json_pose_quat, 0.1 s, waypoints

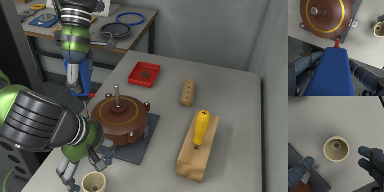R 435 -299 87, 1 0 -100, -51 -86 0, 76, tips 0 -47 146, 12 46 147, -12 46 146. L 355 -162 228, -11 3 -99, 25 -97 -6, 35, tips 0 24 142, 12 -28 146, -12 -28 146. Base. Camera 652 -562 597, -24 71 -66, 95 32 0
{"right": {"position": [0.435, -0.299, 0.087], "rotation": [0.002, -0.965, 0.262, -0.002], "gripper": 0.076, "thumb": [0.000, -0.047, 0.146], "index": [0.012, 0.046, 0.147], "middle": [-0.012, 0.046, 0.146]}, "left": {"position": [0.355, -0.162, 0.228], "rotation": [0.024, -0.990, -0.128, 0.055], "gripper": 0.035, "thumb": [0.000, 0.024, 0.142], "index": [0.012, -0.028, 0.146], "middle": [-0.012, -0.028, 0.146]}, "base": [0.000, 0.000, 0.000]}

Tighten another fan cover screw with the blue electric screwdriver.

{"right": {"position": [0.437, -0.300, 0.086], "rotation": [0.003, -0.966, 0.259, -0.003], "gripper": 0.077, "thumb": [0.000, -0.048, 0.146]}, "left": {"position": [0.355, -0.161, 0.220], "rotation": [0.026, -0.990, -0.128, 0.057], "gripper": 0.020, "thumb": [0.000, -0.015, 0.121], "index": [0.012, 0.009, 0.131], "middle": [-0.012, 0.008, 0.131]}}
